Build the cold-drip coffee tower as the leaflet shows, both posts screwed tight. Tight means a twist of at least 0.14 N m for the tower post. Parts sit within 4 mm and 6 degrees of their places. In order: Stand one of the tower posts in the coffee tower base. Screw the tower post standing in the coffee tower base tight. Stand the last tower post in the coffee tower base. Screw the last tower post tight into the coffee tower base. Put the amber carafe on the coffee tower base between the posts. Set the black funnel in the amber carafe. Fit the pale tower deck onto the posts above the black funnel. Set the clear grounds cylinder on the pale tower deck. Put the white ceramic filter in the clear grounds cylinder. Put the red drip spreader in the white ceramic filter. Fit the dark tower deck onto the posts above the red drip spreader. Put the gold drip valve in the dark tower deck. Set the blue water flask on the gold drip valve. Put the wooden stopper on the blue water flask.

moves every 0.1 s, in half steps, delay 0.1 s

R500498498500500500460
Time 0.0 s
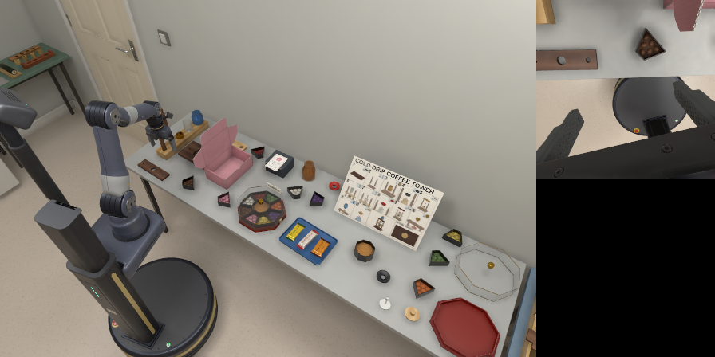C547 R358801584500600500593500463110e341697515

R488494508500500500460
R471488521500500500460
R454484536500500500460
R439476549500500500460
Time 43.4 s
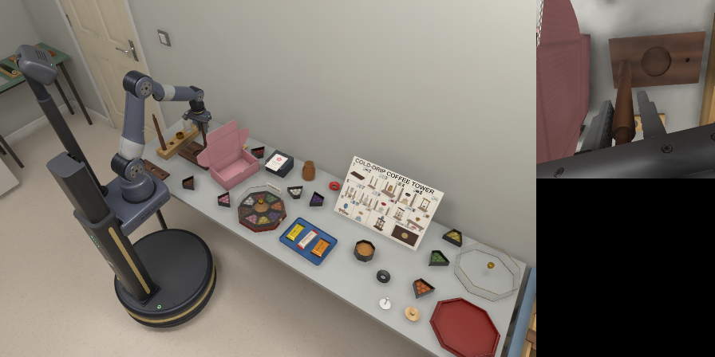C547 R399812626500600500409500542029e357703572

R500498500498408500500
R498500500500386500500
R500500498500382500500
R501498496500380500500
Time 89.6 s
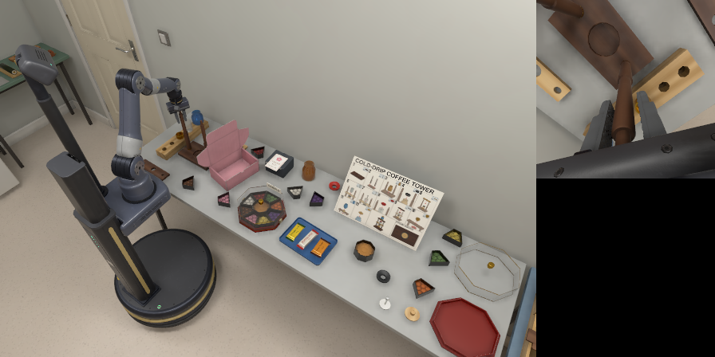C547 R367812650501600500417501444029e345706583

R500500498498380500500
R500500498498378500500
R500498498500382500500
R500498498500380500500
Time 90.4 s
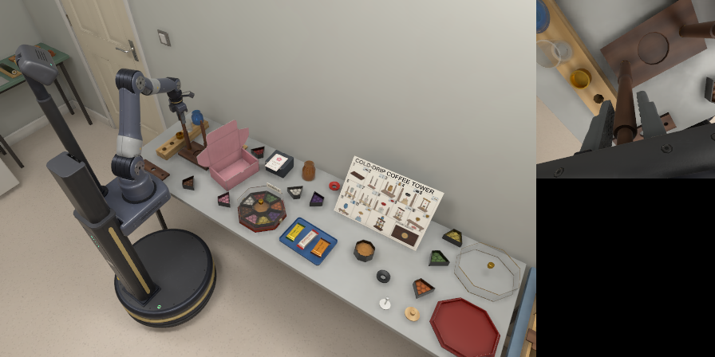C547 R368812650501600500572499430029e345706583

R500498498500380500500
R501500496500380500500
R498500498498382500500
R500498498498380500500
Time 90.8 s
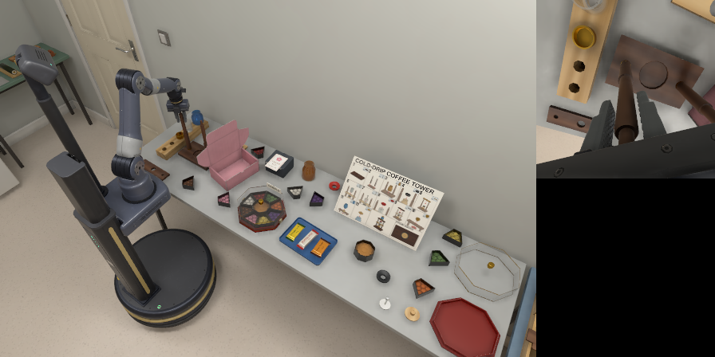C547 R367812650500600500599500512029e346706583

R500498498500382500500
R500498498500382500500
R500498498500380500500
R500500498500380500500
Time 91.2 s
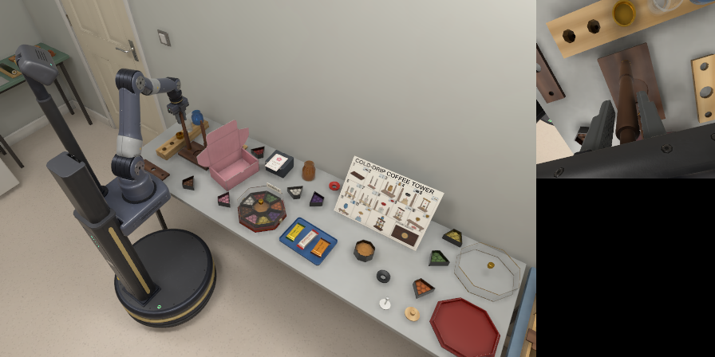C547 R367812650501600500553500585029e345706583

R501500496500382500500
R500498498500382500500
R500498498500382500500
R500498498500382498500
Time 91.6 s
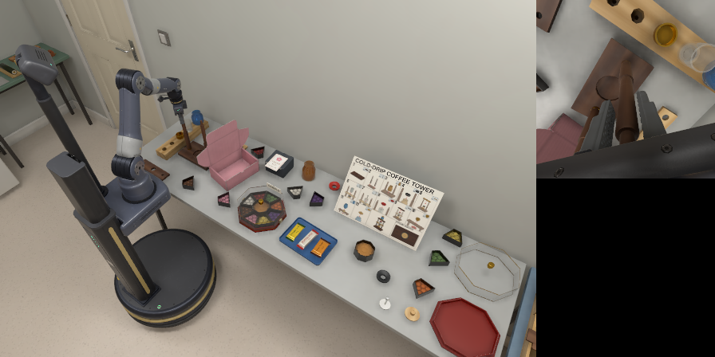C547 R367812650500600500467500594029e346706583

R500500498500390498500
R500498498500430500500
hold
R500498498500496500500
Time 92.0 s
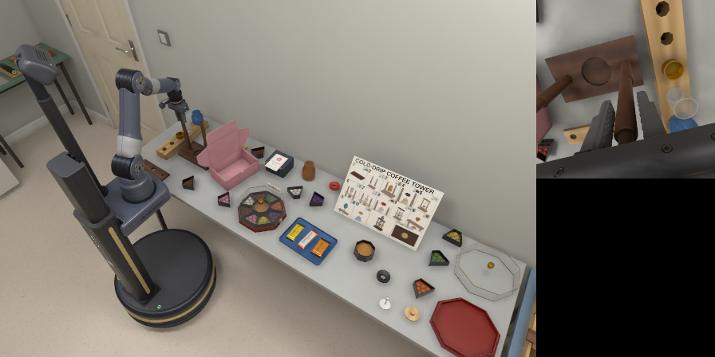C547 R367812650500600500417500556029e345706583

hold
R500500498500500500471
hold
R500498498
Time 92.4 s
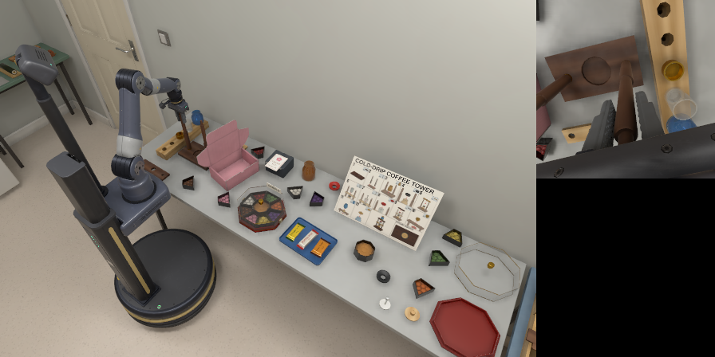C547 R367812650501600500417500555022e345706583

hold
R500498498500510500500
R500498498500550500500
R500498498500594500500
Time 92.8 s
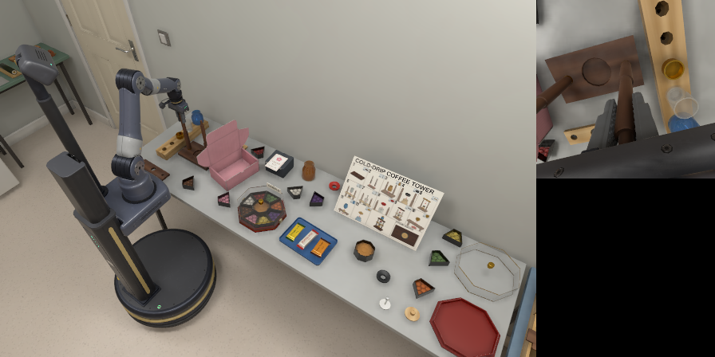C547 R367812650500600500421500562019e346706583

R500498498500614500500
R500498498500618500500
R500498498502620500500
R501498496502618500500
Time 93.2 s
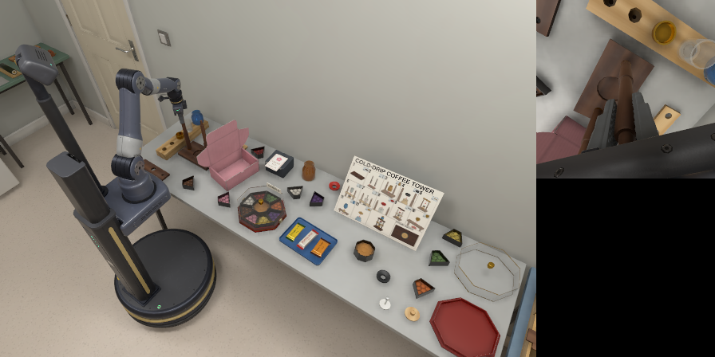C547 R367812650500600500493500600019e346706584

R501498496502620500500
R501498496502620500500
R501498496502620500500
R501498496502622500500
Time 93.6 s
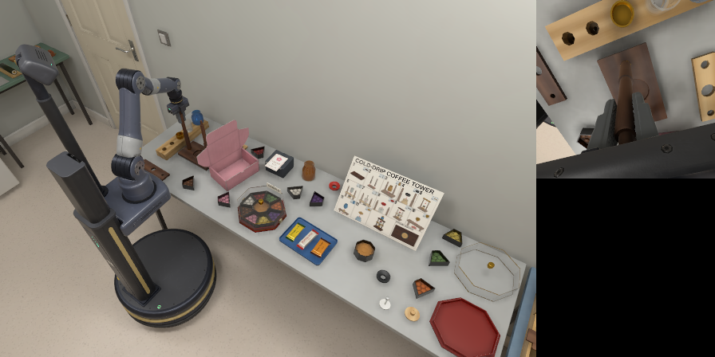C547 R367812651500600500573500568019e346706584

R501498496502618500500
R501498494502618500500
R499498494502620498500
R499498496500618498500
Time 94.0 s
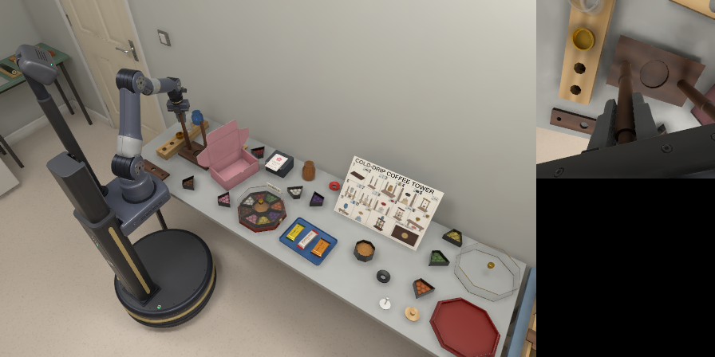C547 R368812650500600500599500486019e346706584

R501498496500618500500
R501500496500622500500
R499498496500620498500
R497498495500620498500
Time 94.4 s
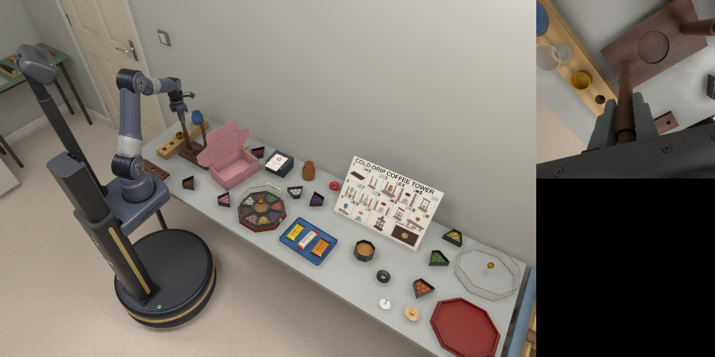C547 R368812650500600500551500414019e346706584

R497498495500618498500
R497498495500620498500
R498498498500620498500
R498498498500618498500
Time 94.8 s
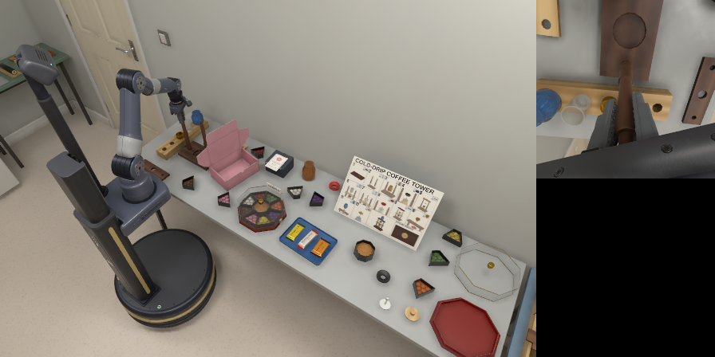C547 R368812650500600500466500406019e346706583

R498498498500620498500
R496498497500620498500
R496498497500620498500
R498498498500612498500
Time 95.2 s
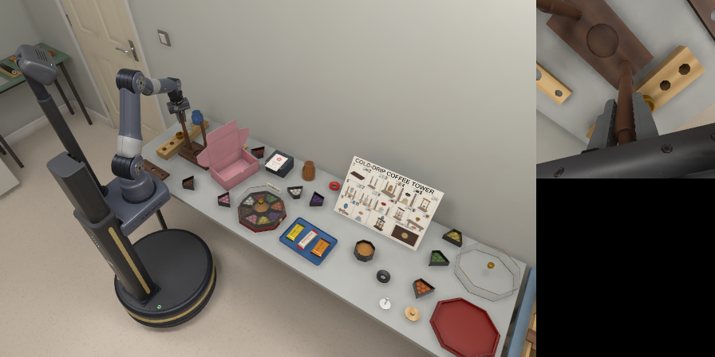C547 R368813650500600500405500468019e346706583

R498498498500570498500
R498498498500526498500
hold
hold
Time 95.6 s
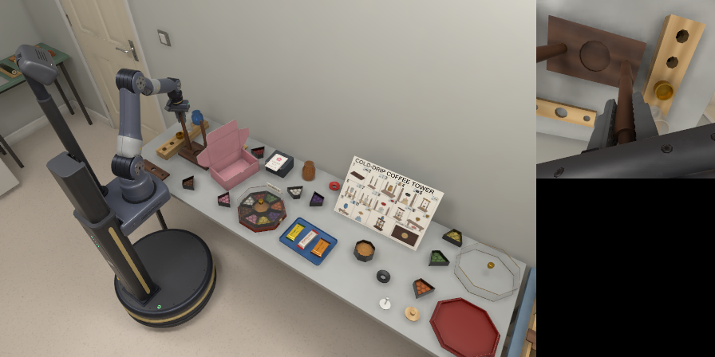C547 R368813650500600500400500510019e346706583

R498498498500500498510
hold
hold
R500498498500498500500
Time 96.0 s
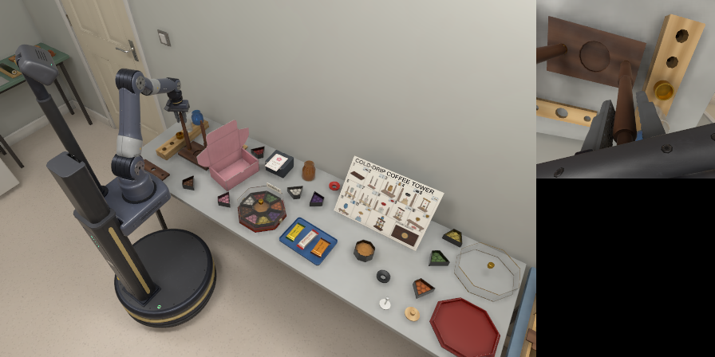C547 R367813650500600500401500510029e345706583

R502498498500490500500
R502500498500450500500
R500500498498406500500
R500498498498386500500
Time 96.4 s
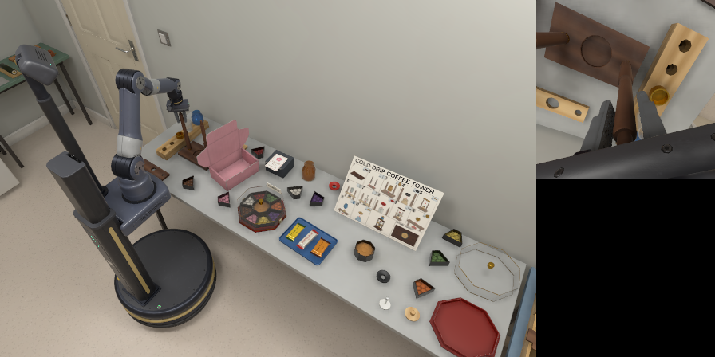C547 R367813650500600500401500485029e346706583

R500498498500382500500
R500498498500382500500
R500498498500380500500
R500498498500378500500
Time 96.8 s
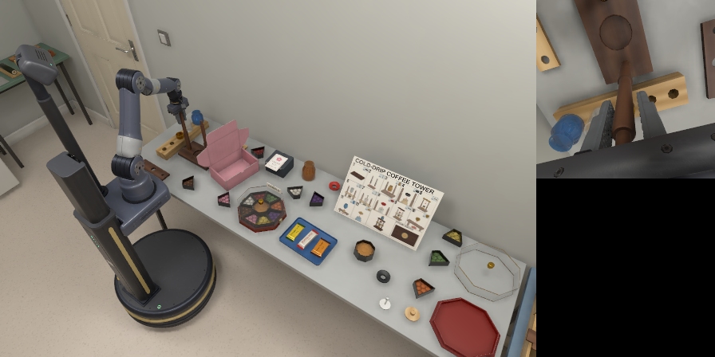C547 R368812650501600500448500414029e346706583

R500500498500378500500
R500500498500382500500
R500498498498380500500
R500498498498382500500
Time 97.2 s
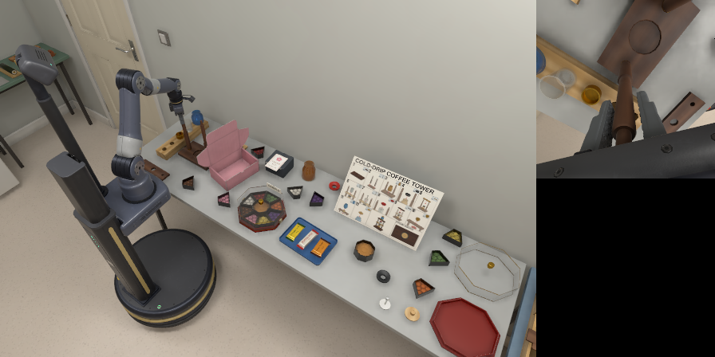C547 R368813650500600500535500406029e346706583

R498498498500380500500
R498500498500380500500
R500498498500382500500
R500498498498378500500
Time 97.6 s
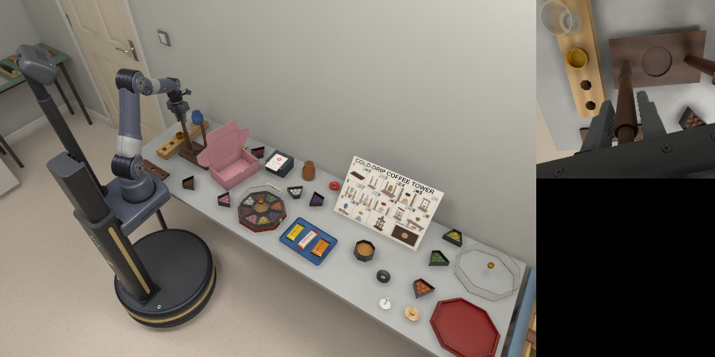C547 R367813650500600500595500468029e345706583

R500498498500382500500
R500500498500380500500
R501500496500380500500
R500498498500380500500
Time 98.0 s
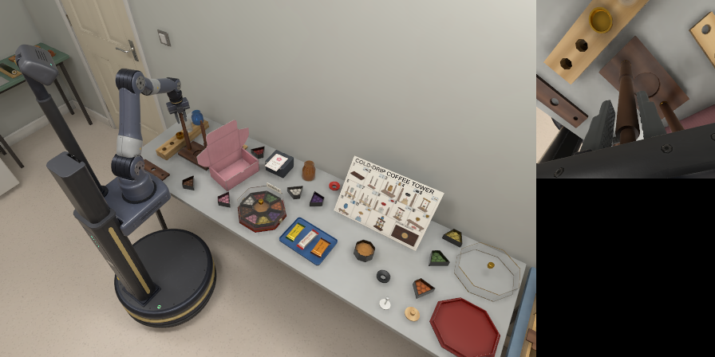C547 R367813650500600500584500554029e346706583

R500498498500382498500
R500498498500382498500
R500498498498380500500
R500498498498380500500
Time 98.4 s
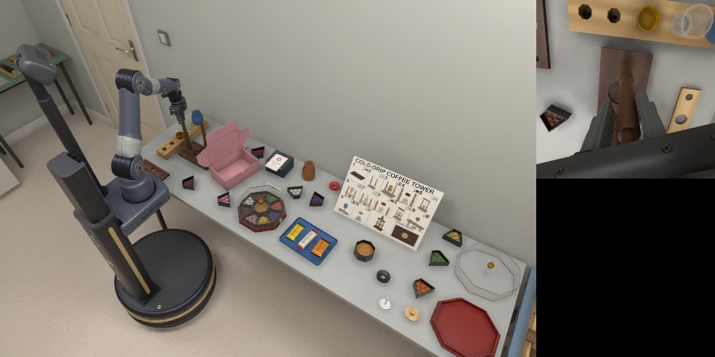C547 R367812650501600500511500599029e345706583

R500500498500382500500
R500500498500382500500
R500498498500388500500
R500498498500430500500
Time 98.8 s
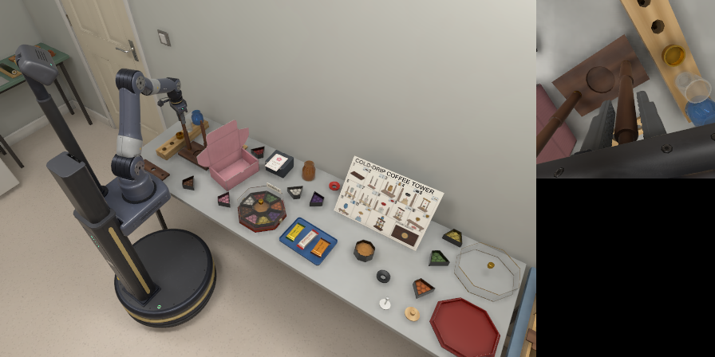C547 R367813650501600500430500572029e346706584

R500498498500476500500
R500498498500496500500
hold
R500500498500500500471
hold
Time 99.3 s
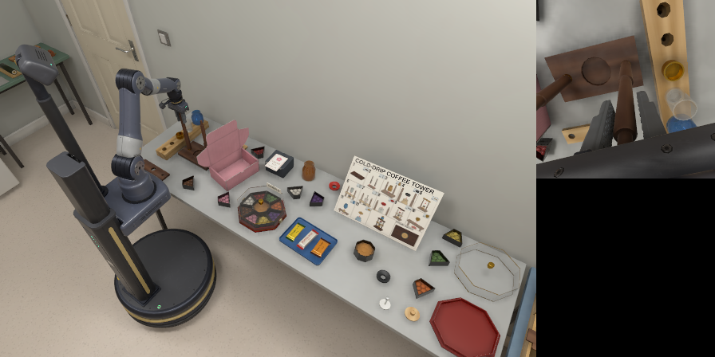C547 R367812650501600500417501555029e345706584

hold
hold
R500498498500508500500
R500498498500550500500
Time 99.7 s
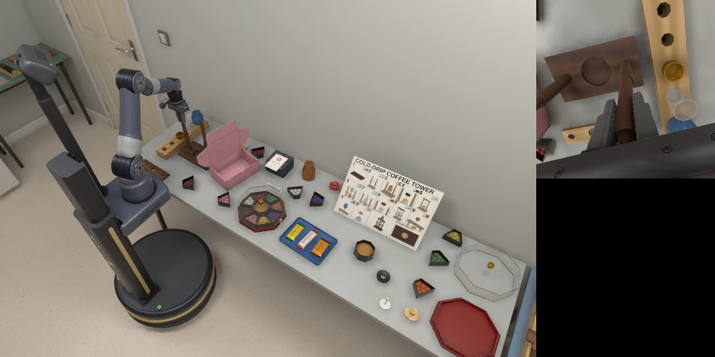C547 R367813650500600500417500555019e346706584

R500498498500594500500
R500498498500614500500
R500498498502616498500
R500498498502618498500
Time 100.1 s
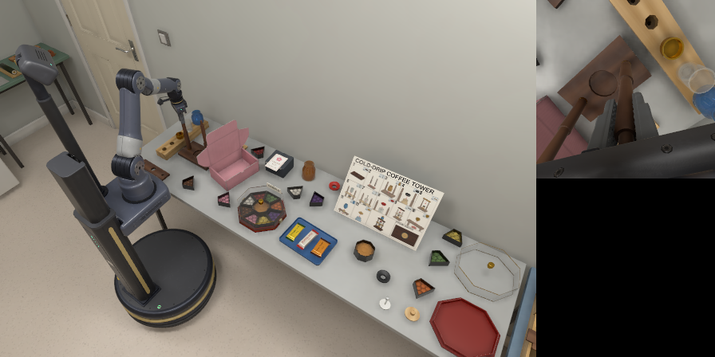C547 R367813650500600500461500592019e346706584

R501498496500618500500
R501498496500618500500
R501498496500616500500
R501498496502618500500
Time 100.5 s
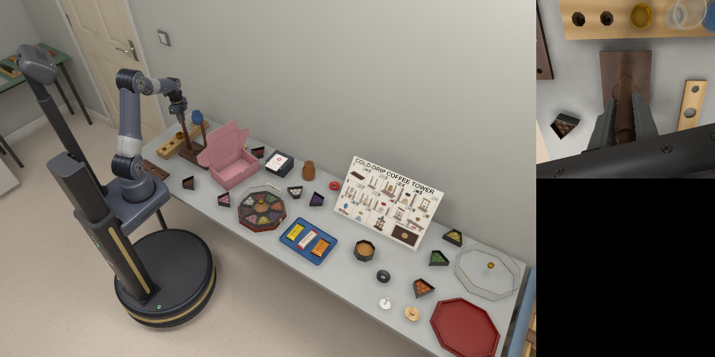C547 R367813650500600500546500589019e346706584

R501498494502618498500
R499498494502616498500
R501498496500620500500
R501498496500620500500
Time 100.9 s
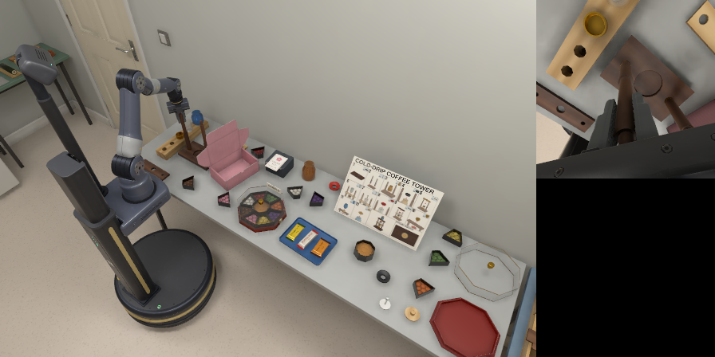C547 R367813650500600500597500522019e346706584

R499498496500618500500
R499498494502616498500
R499498496500618498500
R499498496500618500500
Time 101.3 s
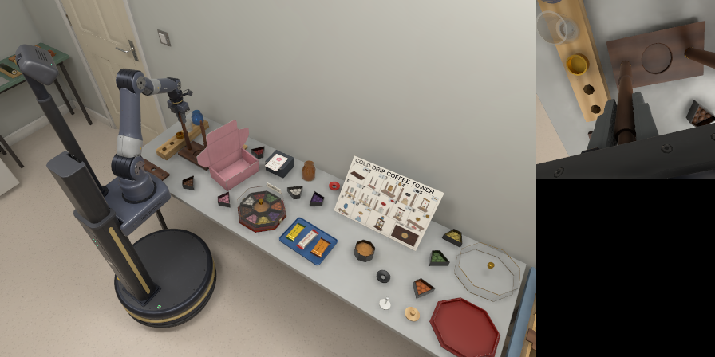C547 R368813650500600500579500439019e346706584

R499498496500620500500
R497500495500620498500
R497500495500620498500
R496502497500618498500
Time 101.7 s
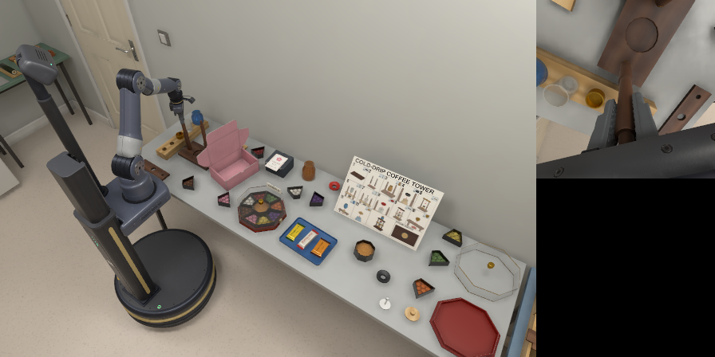C547 R368813650500600500502500400019e346706584

R498504498500616498500
R498504498500616498500
R496504497500612498500
R498506498500570498500
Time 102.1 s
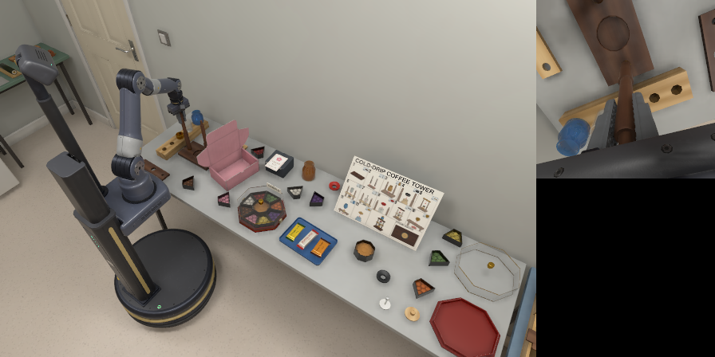C547 R368813650500600500425500434020e346706584

R499504496502528500500
hold
hold
R499504496500500498519
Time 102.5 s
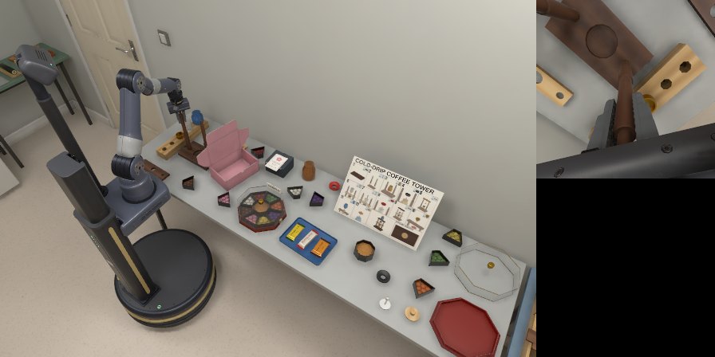C547 R368813650500600500408500460019e346706584

hold
hold
hold
R500494498
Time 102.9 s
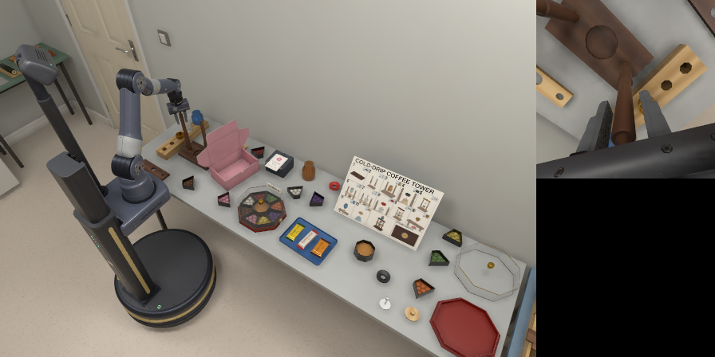C547 R367814650501600500408500461038e346706584

R500472498
R500444498
R503418496
R507410497500496500500
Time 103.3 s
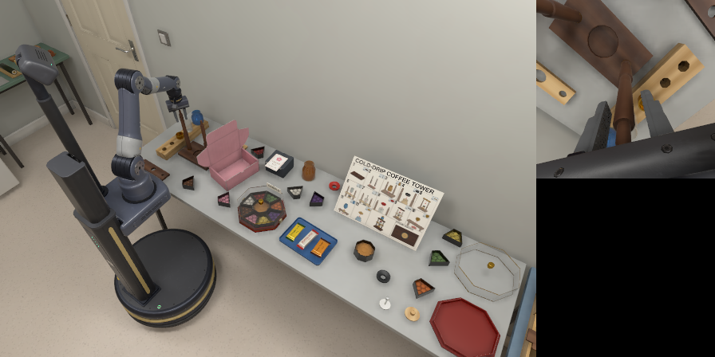C547 R367808650501600500408501460038e345704581

R521416496500484500500
R540434495500472500500
R562456496500456500500
R578474497498442500500
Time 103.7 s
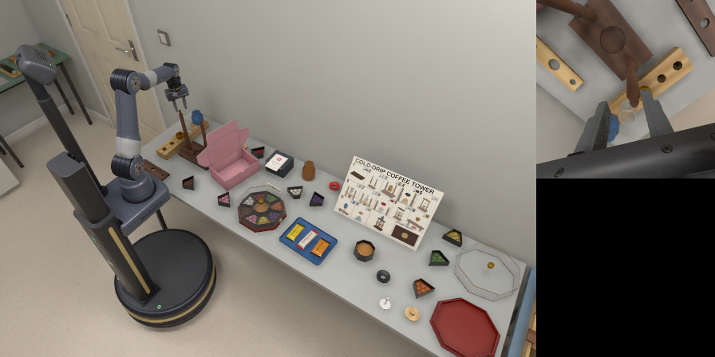C547 R372791650501600500413501450038e344701575

R589488495498434500500
R597496494500428500500
R601498495500426500500
R599498495500426500500
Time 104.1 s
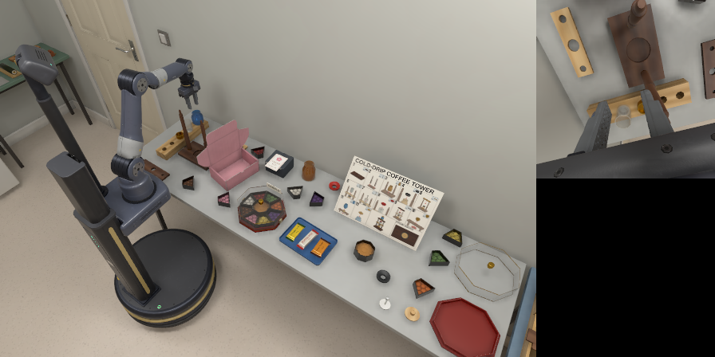C547 R390787649501600500446500416038e352704577

R595498494498426500500
R599498495498424500500
R601498495500426498500
R597498494500428498500
